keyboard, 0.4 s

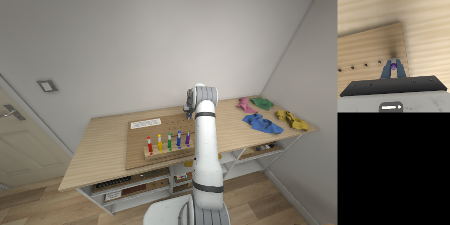R 174 628 742, 0 100 1, 99 0 11, 15. Base. Camera 679, 0 62 79, 100 0 0

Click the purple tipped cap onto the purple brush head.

> a6 r52 s18 q1 x15
